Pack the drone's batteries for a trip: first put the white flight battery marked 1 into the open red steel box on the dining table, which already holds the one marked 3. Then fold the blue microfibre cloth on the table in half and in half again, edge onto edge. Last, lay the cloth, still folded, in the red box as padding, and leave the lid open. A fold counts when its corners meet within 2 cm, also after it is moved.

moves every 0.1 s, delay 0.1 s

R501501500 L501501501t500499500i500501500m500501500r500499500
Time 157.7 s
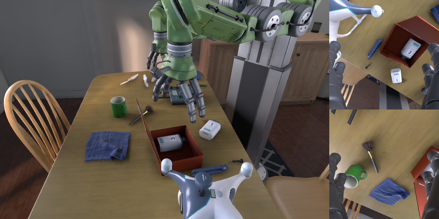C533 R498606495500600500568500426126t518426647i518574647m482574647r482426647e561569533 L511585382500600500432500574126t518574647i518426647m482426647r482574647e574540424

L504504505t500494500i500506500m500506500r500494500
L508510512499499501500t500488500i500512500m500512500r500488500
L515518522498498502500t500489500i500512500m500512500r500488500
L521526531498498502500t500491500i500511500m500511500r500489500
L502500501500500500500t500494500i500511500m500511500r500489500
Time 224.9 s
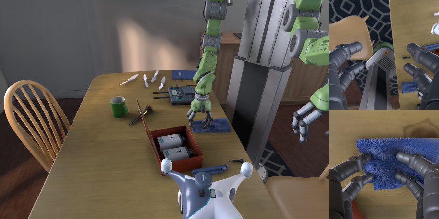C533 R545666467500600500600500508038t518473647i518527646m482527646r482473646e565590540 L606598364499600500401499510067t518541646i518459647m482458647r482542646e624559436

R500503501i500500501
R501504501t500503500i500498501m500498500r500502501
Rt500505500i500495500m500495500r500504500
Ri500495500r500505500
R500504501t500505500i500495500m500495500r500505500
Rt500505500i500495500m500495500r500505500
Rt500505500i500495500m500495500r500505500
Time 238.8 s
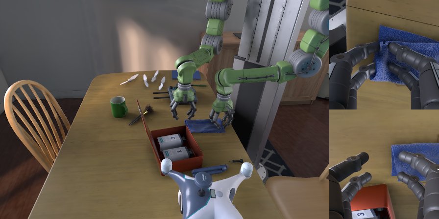C533 R525655470500600500600500508044t518470647i518530647m482530646r482470646e565589536 L571666467504600501403504475010t518513647i518487647m482487647r482514646e643586461

L497502500500500499500t500495500i500506500m500505500r500496500
L498502500500500499500t500494500i500507499m500505500r500496500
Lt500494499i500508499m500506500r500495500
L500500499500501502500t500498499i500503498m500507499r500495500
L501498498499502504500m500508499r500493500
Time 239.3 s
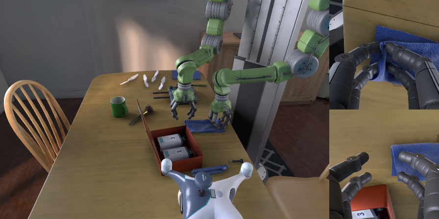C533 R525655470500600500600500508044t518470647i518530647m482530646r482470646e565589536 L570666467506600501403506475003t518508648i518489649m482491648r482510647e640586461

L500497496499504505500m500503498r500495499
L499498494499506504500t500486494i500521491m500520490r500481491
L497499492499509502500t500475486i500536479m500535477r500467478
L497501492500510501500t500468479i500545468m500545466r500458467
L497501492500510500500
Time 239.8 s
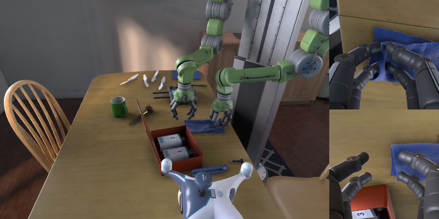C533 R525655470500600500600500508044t518470647i518530647m482530646r482470646e565589536 L569665464500600500401500484002t518508647i518490647m482492648r482508648e644585461

L498501493500508500500t500469480r500459469
L498501495500506500500
hold
L500501500m500543467
hold
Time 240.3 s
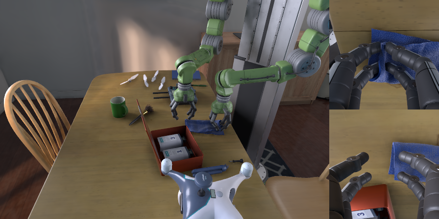C533 R525655470500600500600500508044t518470647i518530647m482530646r482470646e565589536 L568665461500600500400500496001t519507647i518490647m482492648r482508647e643585462

hold
R507506498500500499500t500501500i500499500m500499500 L501501501499500504500
R513510496t500508499i500489498m500489498r500511498 L501501500499500508500
R518513494500500498500t500502500i500498500m500498500r500502500 L503501500499500513500
R519514494500500498500t500505499i500493499m500493499r500507499 L503500500499500517500
R516514495t500499500i500502501m500502501r500498501 L504500501499500519500
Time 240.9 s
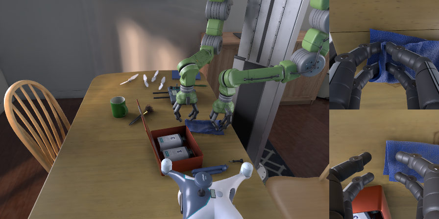C533 R529658469501600500600499508034t518475646i518524646m482524646r482476646e565589536 L568664461490600499401490496001t519507647i518490647m482492648r482508647e649585462

R511513497500500499500 L503499501499500519500
R506512498 L502500501499500515500i500543469
R502512500i500501500 L502500501500500510500
R500511500 L501501501500500506500m500543468
R500510500t500502500i500497500m500498500r500503500 L500501500
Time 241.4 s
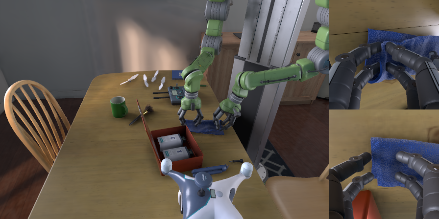C533 R534664467503600501600497508036t518474646i518526647m482526646r482474646e564590535 L569664461464593498407464496001t519507647i518491647m482492647r482508647e663581461

R501507500t500504500i500495500m500495500r500505500
R503503501
R504501501500500502500t500504500i500495500m500495500r500505500
R504501501500500504500t500504500i500495500m500495500r500505500
R504501501499500505500i500495500m500496500r500505500
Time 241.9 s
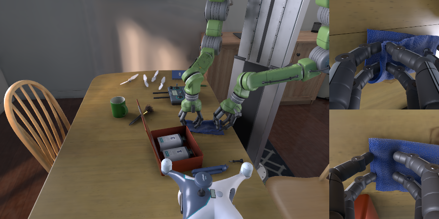C533 R535666467502600500600498508027t518478646i518521646m482521646r482479647e564590536 L568663461462592498408462496001t519508647i518491647m482492647r482508647e665581461

R504501501499500505500t500504500i500495500m500495500r500505500
R504501501500500505500t500504500i500495500m500495500r500505500
R504501501500500504500i500495500m500496500r500505500
R504501500t500504500i500495500m500495500r500505500
R504502500500500501500t500504500i500495500m500496500r500505500
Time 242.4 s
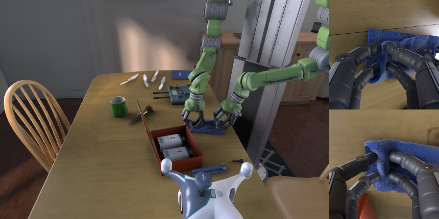C533 R537666467494600500600506508015t518484646i518514647m482514646r482486647e565590539 L568663461462592498408462497001t519508647i518491647m482492647r482508647e664581461

R503502501i500495500m500496500r500505500
R503502501t500504500i500495500m500496500r500505500
Rt500504500i500495500m500496500r500506499
Rt500504500i500495500m500495500r500507499
R500500500500500497500t500505500i500494500m500494500r500508499
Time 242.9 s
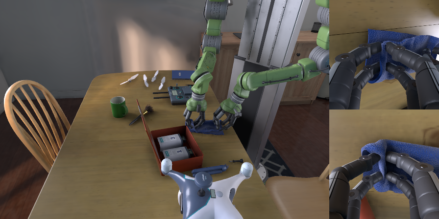C533 R538666467493600500599507508005t518488647i518509647m482510647r482490648e565590539 L568663461462593498408462497001t519508647i518491647m482492647r482508647e664581461

R499498500500500494500t500506499i500493499m500493499r500503498
R498496500500500491500t500502499i500494499m500497499r500503498
R498495500501499490500t500514493i500480490m500480490r500522489
R498495500501500491500t500525486i500466478m500466479r500537478
R498497500501500493500t500533480i500457466m500457468r500546467
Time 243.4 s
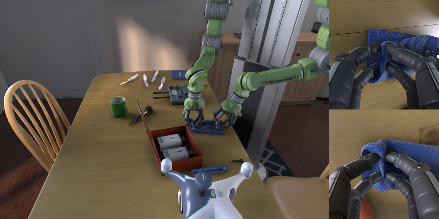C533 R538664467504600500600496508003t518488648i518507648m482509648r482490648e565590537 L568663461462593498408462497001t519508647i518491647m482492647r482508647e664581461

R499499500500500496500
hold
hold
R500501500
hold
L500501500501500499500
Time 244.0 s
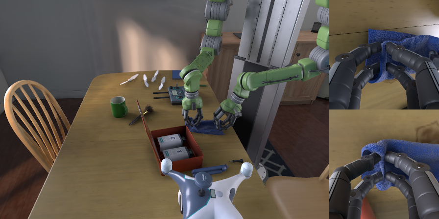C533 R538663467511599501599489508001t518489647i518507648m482509648r482492648e564590535 L568663461462593498408462497001t519508647i518491647m482492647r482508647e664581461

R499500500501501500500 L500500500501501498500
R499499500501501499500 L500498500501501497500
R498498500500502498500 L500496499500501497500
R498497501500502497500 L499495499500500496500
R497496501500503496500 L500496498500501496500
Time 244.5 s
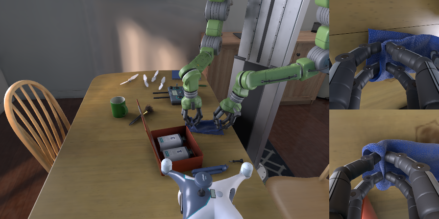C533 R537662467513599501599487506001t518490647i518507648m482509648r482492648e564590534 L569662461466594499406466497001t519507647i518491647m482492647r482508647e663581462

R497498500500504496500 L499497495500503495500
R498500499500506496500 L498499492500506495500
R498501500500506497500 L497500492500506496500
R499501500500506498500 L498501493500506496500
R499502500500504498500 L498501495499504497500
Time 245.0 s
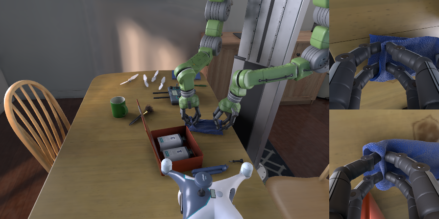C533 R536661467519598500598481498001t518490647i518507648m482509648r482492648e563589533 L568661458473596502404473504001t519507647i518491647m482492648r482508647e659582464

R500502500500503499500 L499501497499503498500
hold
hold
hold
hold
R500501501500500499500 L500502499
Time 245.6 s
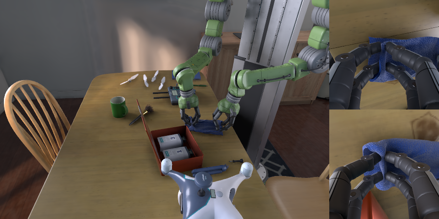C533 R536661467520598499598480494001t518490647i518507648m482509648r482492648e563590533 L567661456476597502403476508001t519507647i518491647m482492648r482508647e656582465

R500502501500501499500 L500503499
R500504501 L500504499500501499500
R501506502500502500500 L500505500500502498500
R501506502500504501500 L499506499499504497500
R501505503500505501500 L499505498499505497500
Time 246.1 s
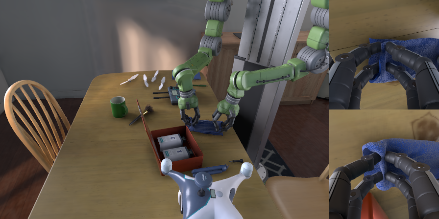C533 R536662467521598499597479492001t518490647i518507648m482509648r482492648e563590533 L567662456478597502403478509001t519507647i518491647m482492648r482508647e655583465

R501504503500505502500 L499504498500505497500
R501503503500505502500 L499502497500505497500
R501502502500504502500 L499502498500504498500
R501501502500503501500 L499501499499503499500
hold
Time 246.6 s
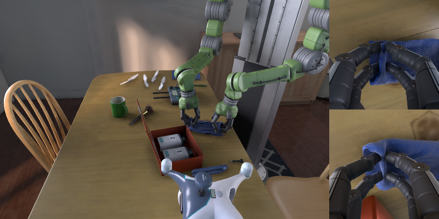C533 R536663468518598497597482484001t518490647i518507648m482509648r482492648e564590535 L567663455482598503403482517001t519507647i518491647m482492648r482508647e651584465

L500501500
hold
hold
R501503500500500502500 L500502501500501499500
R501504500501501504500 L500504501500501497500
R502506501501501506500 L499506501499501495500
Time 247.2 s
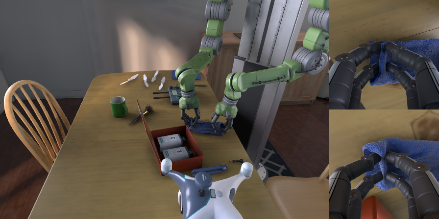C533 R536664469516599497597484483001t518490647i518507648m482509648r482492648e564590536 L567664455484599503403484519001t519507647i518491647m482492648r482508647e651584465

R502507501501501507500 L498506501499501494500
R502507501501500506500 L499506501499501494500
R502505500501500505500i500458468 L499504500499500495500
R501503501501500505500t500524486i500467477m500466478r500535477 L501503500499500494500t499477486i500534479m500534478r500468479
R500502501501500506500t500512495i500486492m500485492r500516492 L502502500498500494500t499490495i500517492m500516492r500485492
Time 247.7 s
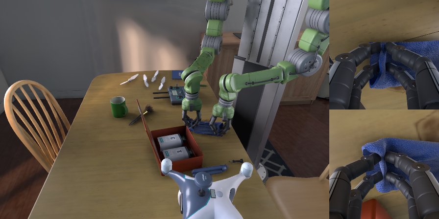C533 R537666469506600499598494482001t518490647i518507648m482508648r482492648e565590537 L566666455493600502402493520001t519507647i518491647m482492648r482508647e645585464

R498501501500500505500t500498499i500506498m500504498r500496498 L503502500499501495500t499506500i500497499m500495499r500504499
R497501501500500504500t501500500i500503499m500502499r500498499 L503501500499500497500t499502499i500500499m500498499r500501499
R496501501t501494500i500508499m500507499r500492499 L504501500499500498500t499507499i500494499m500492499r500506499
R497501501500500502500t501496500i500505500m500504500r500495500 L504501500500500498500t500503500i500497500m500496500r500503500
R497501501t500492500i500510499m500509499r500492500 L504501500500500498500t500509500i500492500m500492500r500509500
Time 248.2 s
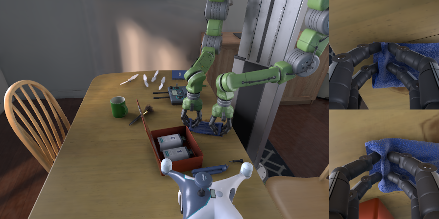C533 R535666469499600500598501482011t519486647i518514647m482514646r482487646e565590539 L568666454500600500402500520010t518514646i518487646m482488646r482513646e642585463

R497501501501500501500t500498500i500506500m500505500r500497500 L504501500t500505500i500496500m500496500r500506500
R497501501t500494500i500510500m500510500r500493500 L504501500t500509500i500492500m500492500r500511499
R497501500t500497500i500503500m500503500r500496500 L503501499t500503500i500497500m500496500r500507499
R497502501t500492500i500506500m500506500r500492500 L503501499t500507500i500492500m500492500r500509500
R497501501t500496500i500501500m500502500r500496500 L504501500t500502500i500496500m500495500r500502501
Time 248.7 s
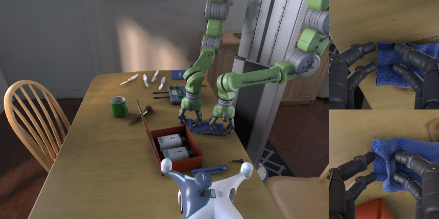C533 R533666469498600501598502482028t519479647i518523646m482523646r482479646e565590538 L569666454501600500402501520027t518523646i518480646m482479647r482524646e642585463

R497501501t500492500i500506501m500507501r500492500 L504501500t500506500i500492500m500492500r500505501
R497501501t500497500i500503501m500504501r500497500 L504501500t500503500i500496500m500496500r500501500
R497501501t500495500i500505500m500506500r500494500 L503502500t500505500i500494500m500494500r500504500
R498501501i500504500m500505500 L502502500
Ri500504500m500505500 L502501500r500503500
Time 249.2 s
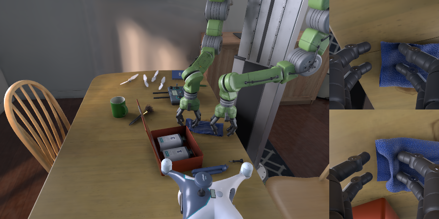C533 R532666470498600501598502482042t519471647i518529647m482529646r482471647e565590538 L571666454501600500402501520042t518529646i518471647m482471647r482529646e644585463

R500502500i500502500 Lm500499500
Ri500501500
hold
R501501500499500500500t500503500i500497500m500499500r500503500 L500500500
R501498501499500499500t500505500i500495500m500496500r500505500 L500492500
R502495501499500498500t500505500i500495500m500493500r500505500 L501482498
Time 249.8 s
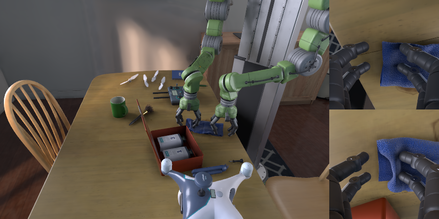C533 R532666470498600500598502482043t519471647i518530647m482532646r482470647e565590538 L571665453501600500402501520045t518531646i518469647m482469647r482531646e644585464

R505495500499499498500t500505500i500495500m500490500r500505500 L506477488500497500500
R509497499500498499500t500505500i500495500m500494500r500505500 L510476475500493501500
R513499497500497500500t500505500i500495500m500495500r500505500 L515478462500490500500
R514500496t500505500i500495500m500495500r500505500 L518480454500489500500
R513502497t500504500i500495500r500505500 L519481451500488500500
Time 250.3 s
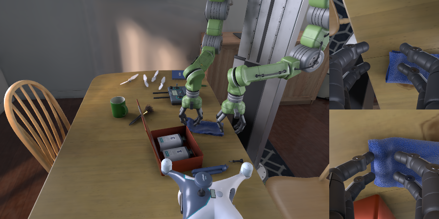C533 R536663469500600500599500485027t519479647i518522647m482522646r482478647e566590539 L576653442500600501400500510045t518531646i518469647m482469647r482531646e647582467

R511502497500499500500t500503500i500495500m500495500r500505500 L520481450499487500500
R508502498t500510497i500486496m500487496r500514496 L519481452499487500500
R506502499t500518492i500475489m500475489r500525489 L518483455499488499500
R505503500t500518492i500476488m500476488r500524488 L514486464499491499500
R504503500t500510496i500486494m500486494r500514494 L510491475499494499500
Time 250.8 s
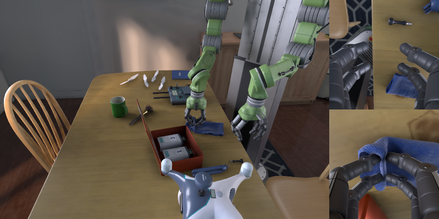C533 R540664468500600500599500486003t519490644i518509643m482509643r482492643e565590539 L585643418499600501401499488045t518531646i518469647m482469647r482531646e641581472

R501503500500501500500t500506498i500491497m500492497r500508497 L505496487
R499503500500502500500t500497501i500501501m500502501r500498501
R498504501500504500500t500489502i500512503m500512503r500488503
R498504501500505500500t500492502i500509503m500510503r500490503
R497503501500505500500t500489502i500513502m500513503r500486503 L500501501500499500500
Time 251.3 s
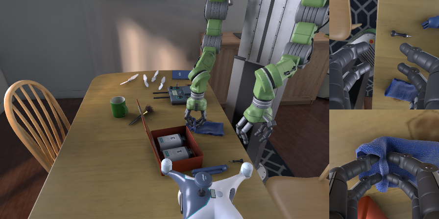C533 R540665468500600500598500482015t519484646i518514645m482514645r482486645e565590539 L587641413500600500401500485045t518531646i518469647m482469647r482531646e638581470

R497503501500505500500t500497501i500505501m500505501r500495501
R497503501500505500500t500493500i500508500m500508500r500492500
R497502501500505500500t500494500i500507500m500507500r500494500
R497501501i500507500
R498501500499502500500i500505500m500504500
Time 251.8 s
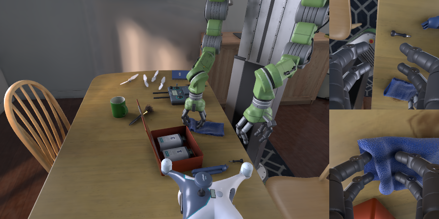C533 R538666468500600500597500474036t519473647i518526647m482526647r482474647e565590539 L587641413500600500401500484045t518531646i518469647m482469647r482531646e638581470

Ri500504500m500501500
R500502501500501500500
hold
Ri500501500
hold
R500503500499500498500i500499500
R499505500499500496500
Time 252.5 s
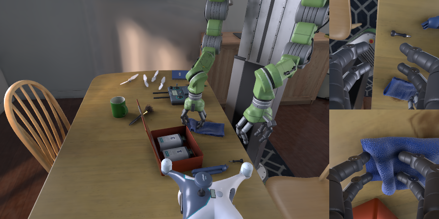C533 R538666468501600500596499472042t519472647i518530647m482528647r482472647e565590539 L587641413500600500401500484045t518531646i518469647m482469647r482531646e638581470

hold
Rt500503500i500498500m500497500r500503500
R502503500500500499500t500505500i500495500m500495500r500505500
R503503500t500505500r500505500
R504503500500500499500t500506500i500495500m500495500r500505500
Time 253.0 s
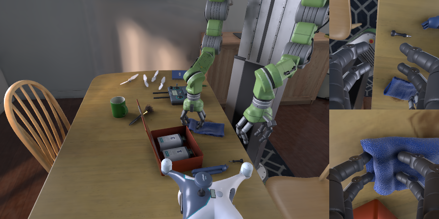C533 R538667468505600499596495472037t519474647i518528646m482527647r482474647e565590538 L587641413500600500401500484045t518531646i518469647m482469647r482531646e638581470

R504503500t500505500i500495500m500495500r500505500
R504503500500500499500t500505500i500495500m500495500r500505500
R504502500t500505500i500496500m500495500r500505500
R504502500499500499500t500505500i500496500m500495500r500505500
R504503500t500505500i500496500m500495500r500505500
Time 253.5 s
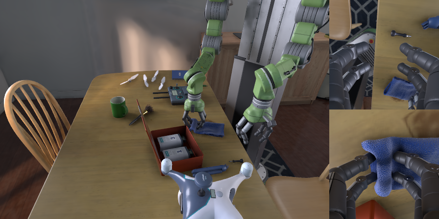C533 R539667467506600498596493472023t519482647i518521646m482520647r482481647e565590538 L587641413500600500401500484045t518531646i518469647m482469647r482531646e638581470

R504503500t500505500i500496500m500495500r500505500
R504502500t500505500i500496501m500495500r500505500
R504502500t500506500i500496501m500495500r500505500
R504502500t500506500i500496501m500495500r500506500
R504502500501500502500t500507499i500495500m500495500r500506499
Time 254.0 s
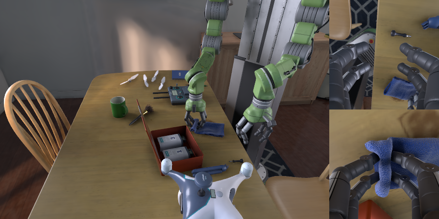C533 R541667467507600498596493472010t519489647i518515647m482514647r482487647e565590538 L587641413500600500401500484045t518531646i518469647m482469647r482531646e638581470

Rt500508499i500494500m500494500r500507499
R503503501t500503499i500493500m500493500r500508499
R503502501500500501500i500498499m500493499r500503498
R504498500501500503500t500516492i500481491m500482491r500520490
R505492500502500505500t500528485i500467481m500467480r500535479
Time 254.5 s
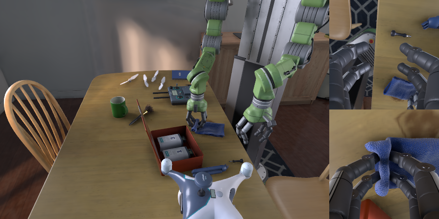C533 R542666467505600498596495472007t519489649i518513648m482511648r482488649e565590539 L587641413500600500401500484045t518531646i518469647m482469647r482531646e638581470

R507485499502500508500t500535478i500457470m500458469r500545468
R508481498502500509500m500459470
R508483499502500508500i500458471 L501501501
R506488499502500506500
R503494500m500460471
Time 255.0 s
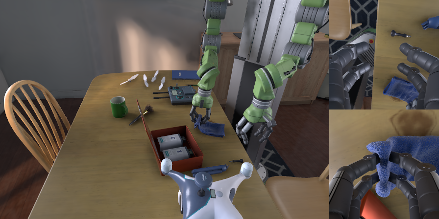C533 R545659466492600502596508472003t519493648i518512647m482509647r482489648e565589540 L587641413500600500401500484045t518531646i518469647m482469647r482531646e638581470

R501499499
R500501500
hold
hold
hold
R505500499501500503500 L501497492
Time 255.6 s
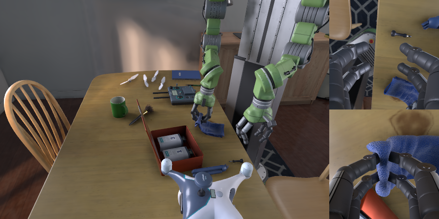C533 R545657466490599503596511472003t519493648i518512647m482509646r482489648e564589540 L587641413500600500401500484045t518531646i518469647m482469647r482531646e638581470

R509497498502500507500 L502493482500498500500
R515494496503500511500 L504487469500496500500
R519493494504501515500 L505483460500495500500
R522494493505501517500 L506481454500495500500
R524497493506501517500 L507480452499495500500
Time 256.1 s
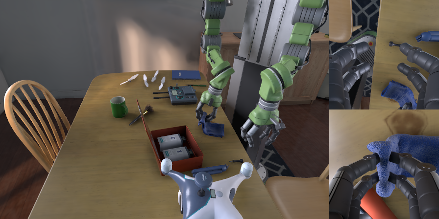C533 R550654464476597507593525473003t519493648i518512646m482509646r482489648e564589537 L588636402500600500402500480045t518531646i518469647m482469647r482531646e632580464

R525503492505501516500 L507480453499495500500
R525508493505502515500 L506481457499495500500
R520512495504501512500m500461472 L504485467500496500500
R515513496503501509500 L503490478500497499500
R511514498501501506500i500459473 L502495491
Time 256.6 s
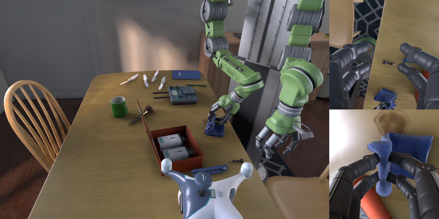C533 R561655461450585516581552474003t519492648i518511646m482508646r482489648e568588522 L591626379499600500404499471045t518531646i518469647m482469647r482531646e624577448

R508514499501501503500 L501499498
R504510501 L500500502499500500500
R501504501500500500500
R500502501
hold
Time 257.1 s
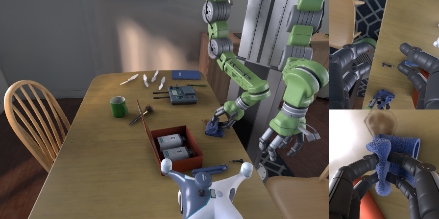C533 R565660460446582518578558474003t519492648i518511646m482508645r482488648e571588517 L592625376500600500405500470045t518531646i518469647m482469647r482531646e623576446

hold
hold
hold
L499500502
hold
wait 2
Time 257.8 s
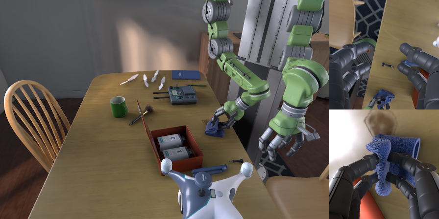C533 R565660460446582518578557474003t519492648i518511646m482508645r482488648e571588517 L591625376500600500405500470045t518531646i518469647m482469647r482531646e623576446

R499501500498501496500
R498501498496502491500t500533479i500460474m500462474
R498501499494502486500t500525485i500468482m500470482r500536478
R500501500494501483500t500510494i500484494m500487494r500518491
R501500500494500483500t500495498i500502500m500505500r500499498
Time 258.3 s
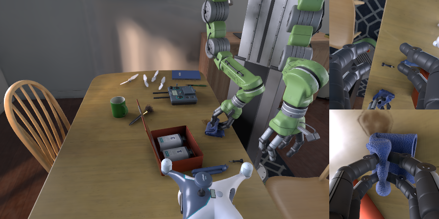C533 R565660459458590514585544470003t519492648i518511646m482508646r482488648e568589521 L591625376500600500405500470045t518531646i518469647m482469647r482531646e623576446

R502500500495500486500t500498499i500499501m500502501r500501499
R502501500496500489500t500494499i500505501m500507501r500496499
R503502500496500491500t500497499m500504501r500498499
R503502500497500493500t500491499i500509500m500509500r500492499
R502501500498500494500t500498499i500503499m500502499r500497499
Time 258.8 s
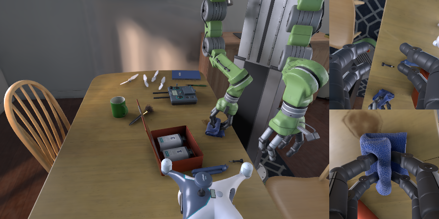C533 R566660458479598507592522467015t519484646i518515647m482516647r482485647e565590528 L591625376500600500405500470045t518531646i518469647m482469647r482531646e623576446

R502500500498500495500t500495500i500506499m500505499r500494500
R503501500i500503500 L500501501
R503502500499500498500t500493500i500507500m500507500r500493500
R503501500499500498500t500497500i500503500m500503500r500497500
R503501500499500498500t500494500i500507500m500507500r500494500
